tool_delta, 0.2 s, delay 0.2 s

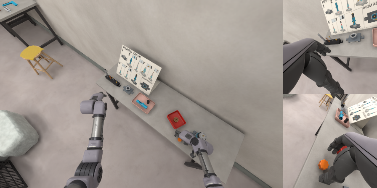R 300 989 109, 0 100 0, -67 0 74, 68, tips 15 5 124, 24 88 125, 5 88 125, -11 40 66, -27 38 59. L -276 817 339, 0 100 0, 4 0 -100, 96, tips 15 12 123, 26 -105 124, 5 -106 125, -16 -106 122, -40 -102 103. Base. Camera 1034, 0 89 45, 100 0 0

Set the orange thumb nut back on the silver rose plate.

R501497522500500500478t500512500i499488500m500488500r500500500l500500500 L500500500 B500500500
